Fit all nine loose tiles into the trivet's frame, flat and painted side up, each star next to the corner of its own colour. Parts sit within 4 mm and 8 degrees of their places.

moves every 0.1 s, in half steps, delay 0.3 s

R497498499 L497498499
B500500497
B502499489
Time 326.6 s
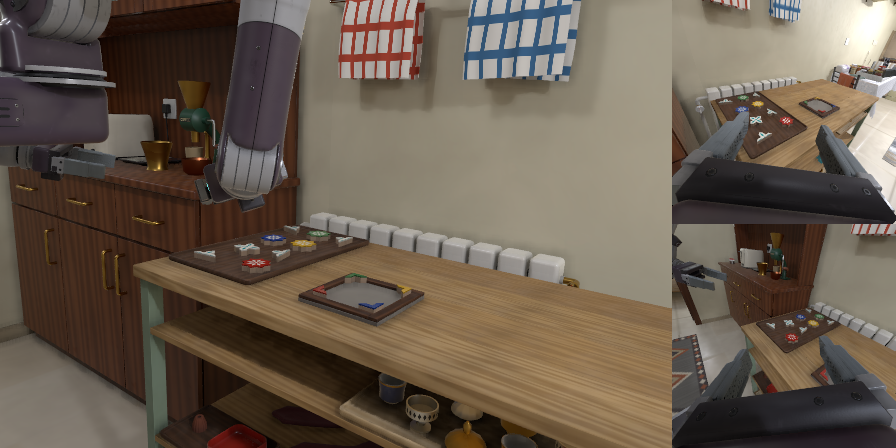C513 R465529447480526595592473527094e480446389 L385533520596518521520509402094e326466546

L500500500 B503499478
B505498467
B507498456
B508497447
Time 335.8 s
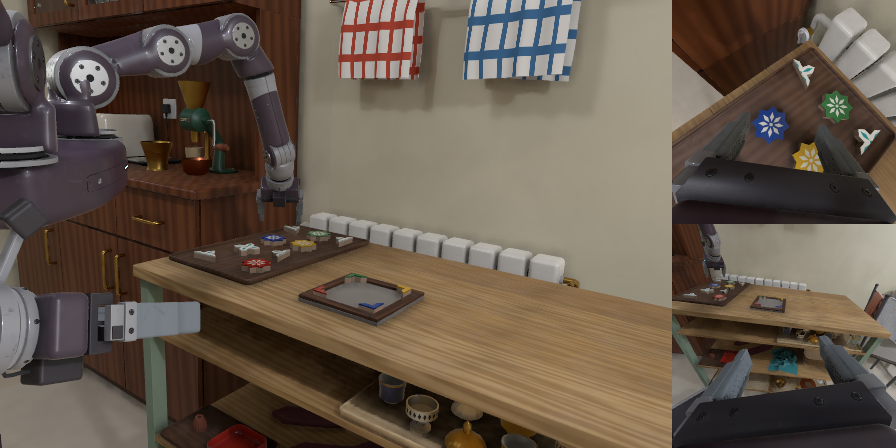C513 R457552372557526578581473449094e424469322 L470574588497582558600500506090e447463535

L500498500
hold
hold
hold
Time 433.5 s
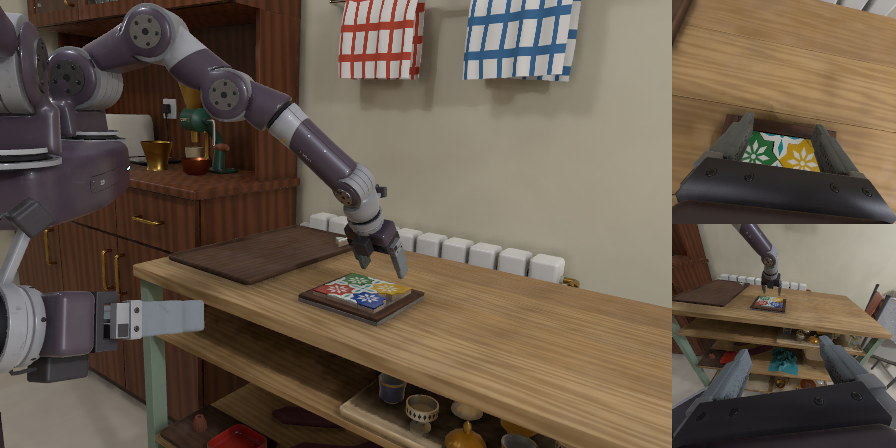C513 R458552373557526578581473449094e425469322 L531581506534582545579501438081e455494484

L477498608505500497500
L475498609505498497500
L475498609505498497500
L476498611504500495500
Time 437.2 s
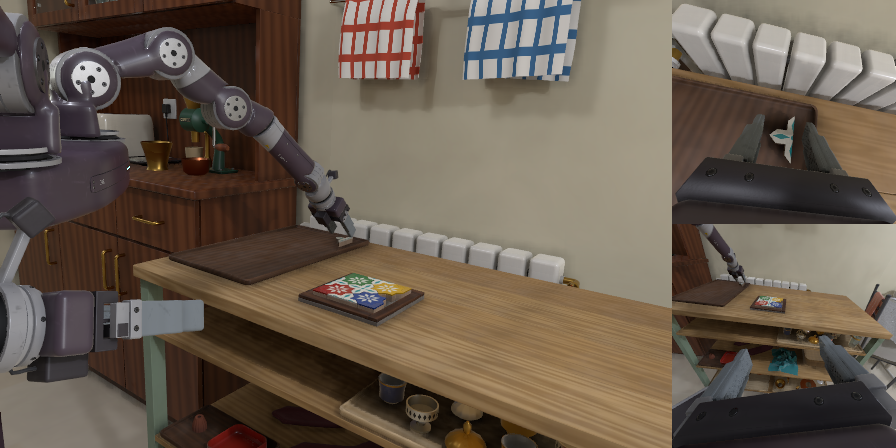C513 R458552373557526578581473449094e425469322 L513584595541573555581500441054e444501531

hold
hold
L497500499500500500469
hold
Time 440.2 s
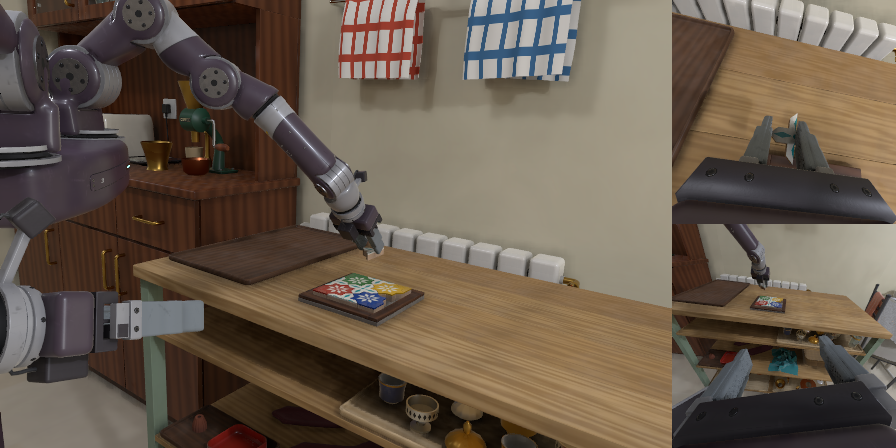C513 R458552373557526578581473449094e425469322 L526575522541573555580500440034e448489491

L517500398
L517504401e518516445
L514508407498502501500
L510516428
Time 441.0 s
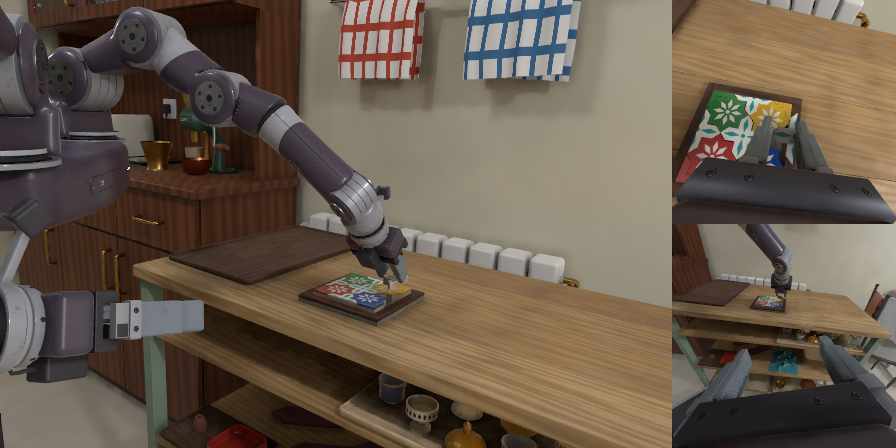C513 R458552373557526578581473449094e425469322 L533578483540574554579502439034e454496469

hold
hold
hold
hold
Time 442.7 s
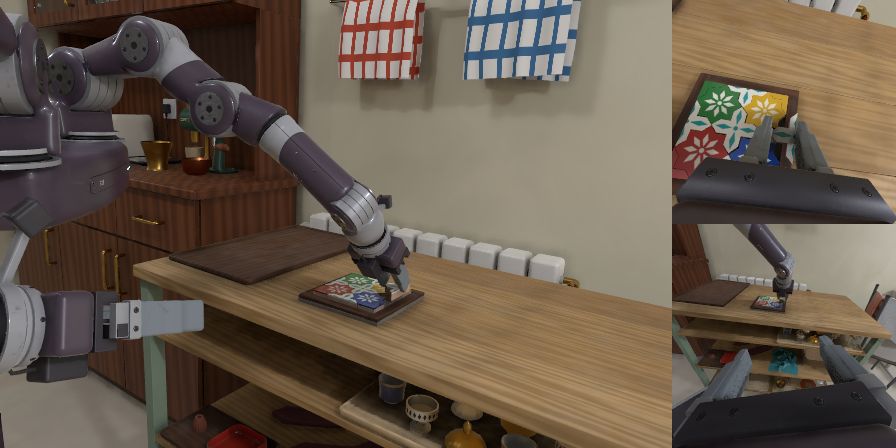C513 R458552373557526578581473449094e425469322 L534581481541574554579501439034e455500467

L488502507
L486500508
L489498509
L493496507
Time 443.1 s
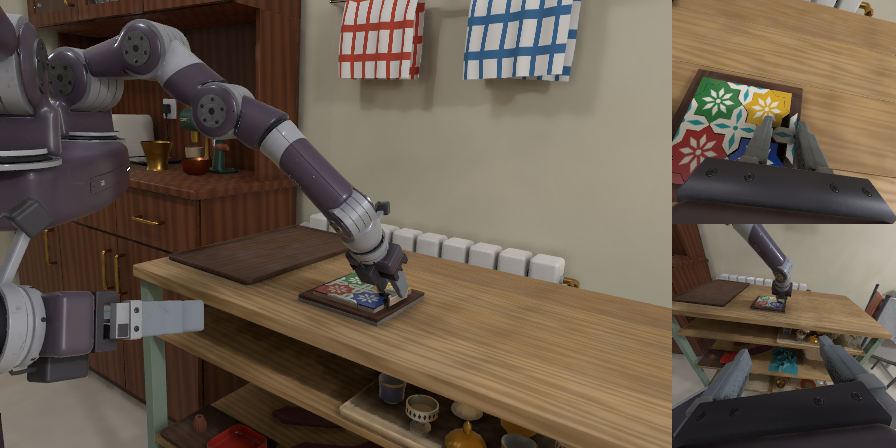C513 R458552373557526578581473449094e425469322 L533584482541574554579501439034e456501468

L493500507
hold
L497500502
hold
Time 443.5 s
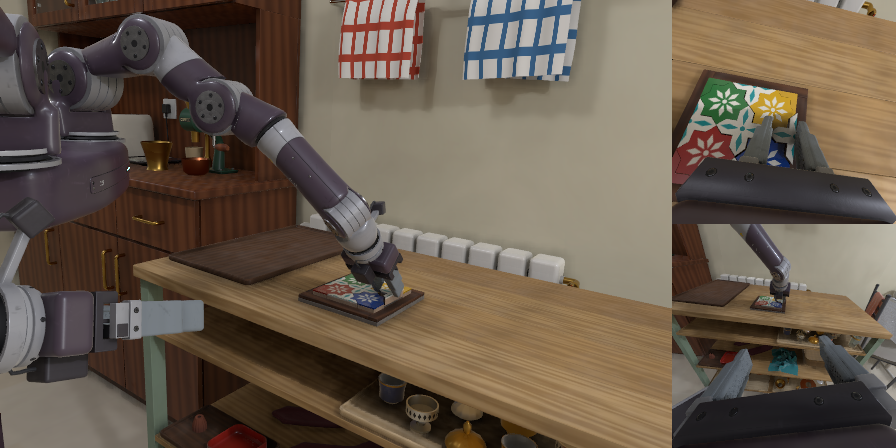C513 R458552373557526578581473449094e425469322 L531584483541574554579501439034e455500468

hold
hold
L498498501500500500540
L498498501500500500540
L498498501500500500540
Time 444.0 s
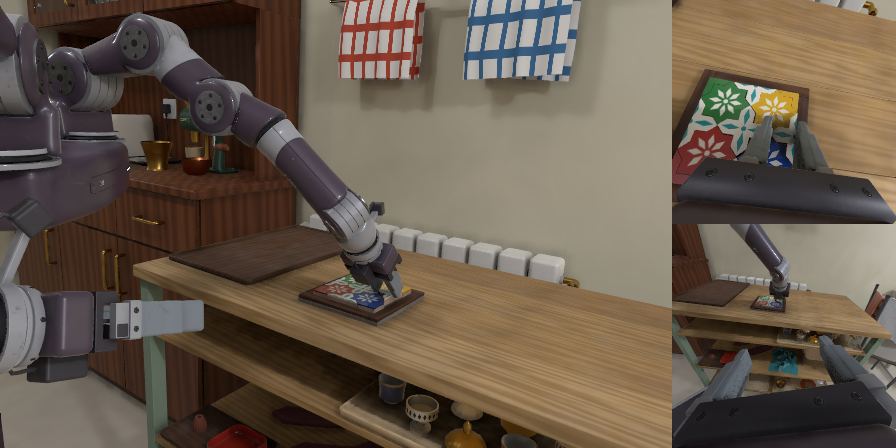C513 R458552373557526578581473449094e425469322 L531584483541574554579501439034e455500468

L498498501500500500518
hold
hold
hold
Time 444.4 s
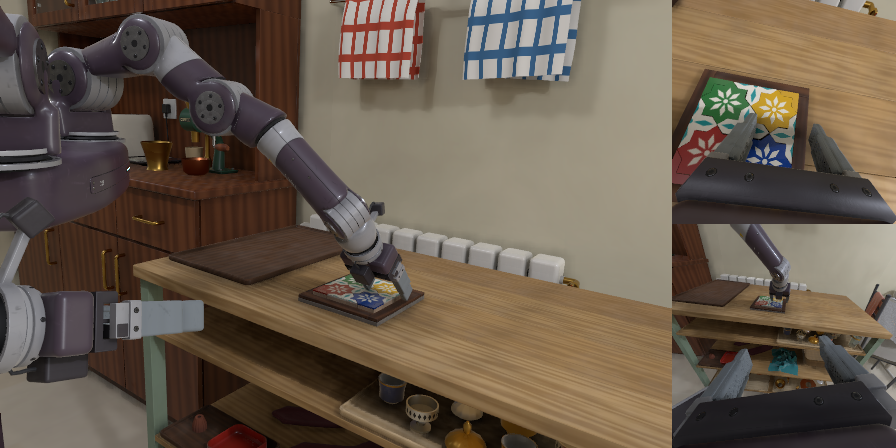C513 R458552373557526578581473449094e425469322 L531584483541574554579501439082e455500468

hold
L498482504
L497464502
L492438498
L482422494
L464422487499500498500
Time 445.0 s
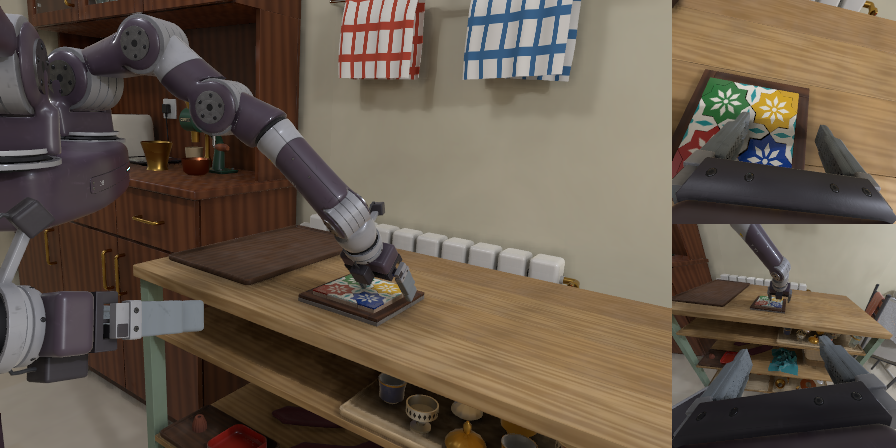C513 R458552373557526578581473449094e425469322 L531583483541574554579501439092e455499469

L447432478
L434444472
L426456470
L420464469
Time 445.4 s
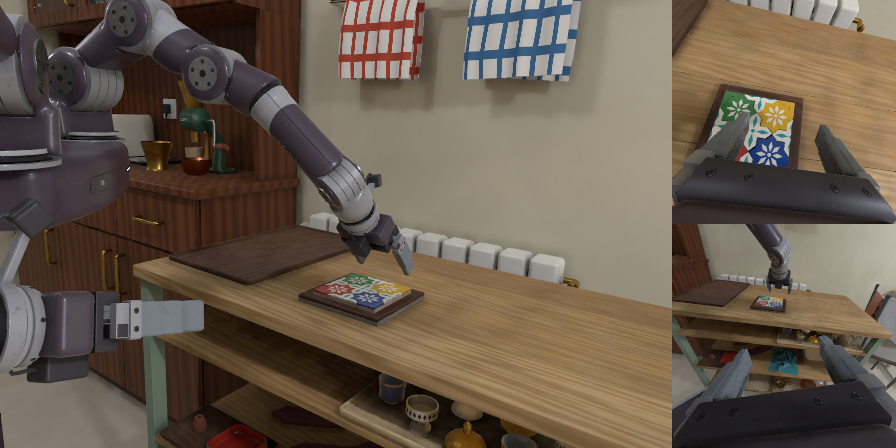C513 R458552373557526578581473449094e425469322 L527570482542573553579500438092e451485468

L422466468
L427468469498498501500
L435472474
L452480483
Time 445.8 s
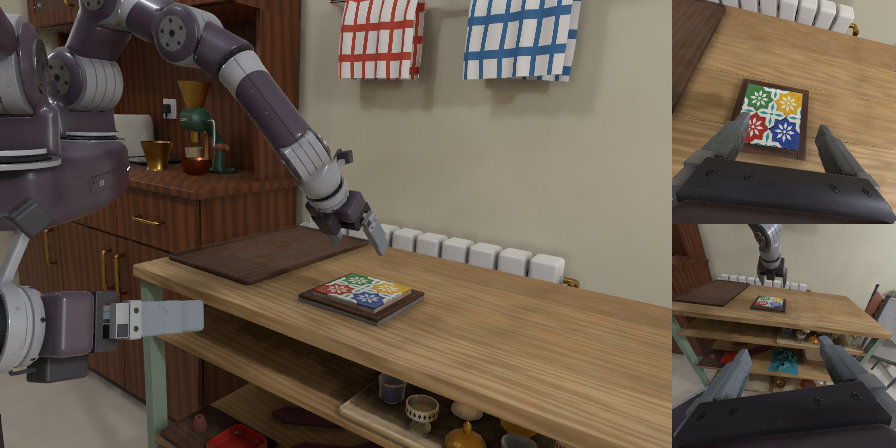C513 R458552373557526578582473449094e425469322 L513560476542573553578500438092e441471466

L470486490
L485494495
hold
hold
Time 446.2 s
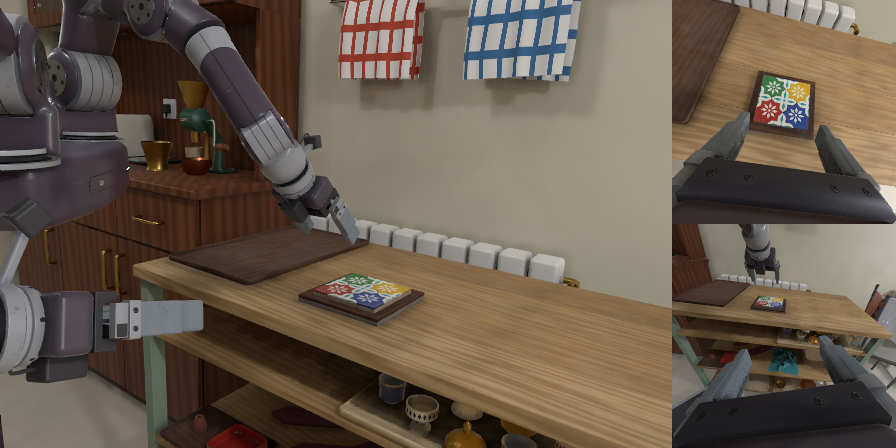C513 R458552373557526578581473449094e425469322 L500554470542573553579499438092e432463464

hold
hold
hold
hold
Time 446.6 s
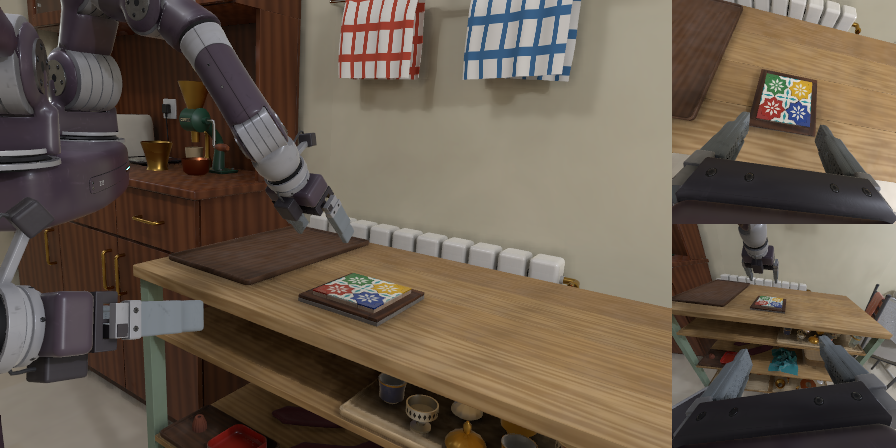C513 R458552373557526578581473449094e425469322 L499553469542574553579500439092e431463464

hold
hold
hold
hold
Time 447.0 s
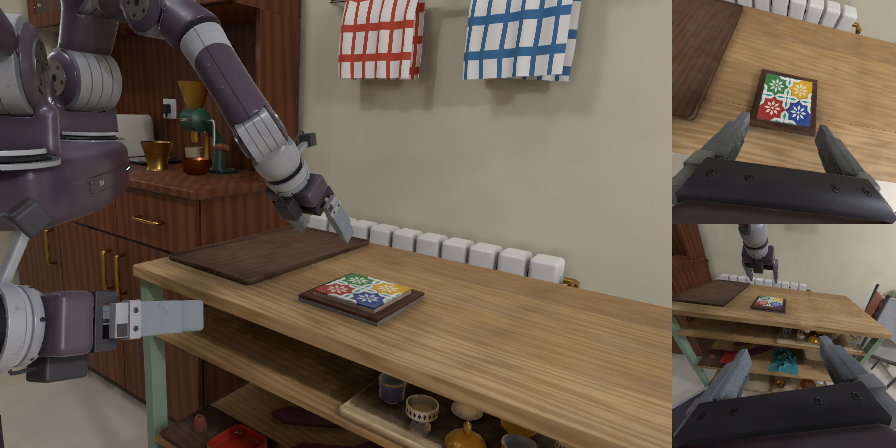C513 R458552373557526578581473449094e425469322 L499553469542574553579500439092e431463464

hold
hold
hold
hold
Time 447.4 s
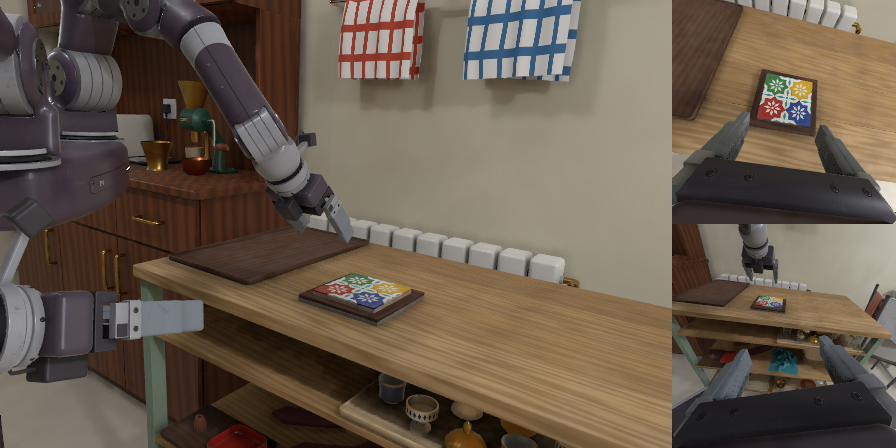C513 R458552373557526578581473449094e425469322 L499553469542574553579500439092e431463464

done
